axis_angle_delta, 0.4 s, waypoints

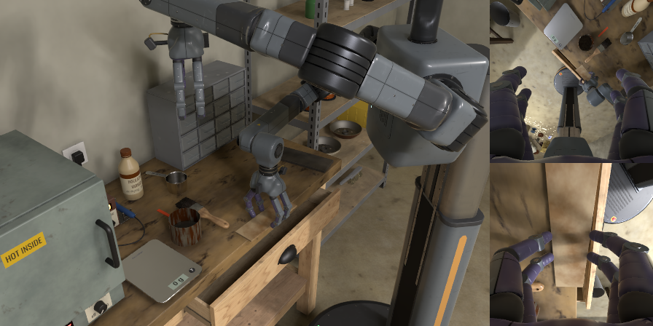R 405 -143 898, 1 0 -100, -71 71 -1, 63, tips 22 -41 176, 22 40 176, -22 39 176, -22 -44 176. L 617 -3 1408, 0 0 -100, 0 -100 0, 151, tips 22 88 176, 22 -88 176, -22 -88 176, -22 88 176. Camera 583 1065 1889, -7 -84 -54, -99 10 -2

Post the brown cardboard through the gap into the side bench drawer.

right position: -1.6 1.7 -0.3; rotation: 0.67 0.73 0.08 0.3; gripper: 4.8; thumb: 0.0 0.4 -0.1; index: 0.0 -0.4 0.0; middle: 0.0 -0.2 0.0; ring: 0.0 0.4 0.0
left position: 0.0 0.0 0.0
